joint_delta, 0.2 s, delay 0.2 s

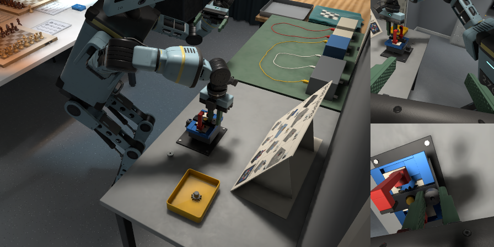R joints -8 137 30 86 -53 74 134, 556 -393 105, 0 0 -100, 91 -42 0, 22. L joints 91 23 -20 102 -62 86 -30, 462 67 261, -27 -94 -21, -96 27 4, 110. Torso joints 323. Base. Camera 610 -1293 870, -13 74 -66, 98 18 0

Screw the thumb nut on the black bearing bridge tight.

R508514478497517488653514 L499500500500500500499500 B500500500
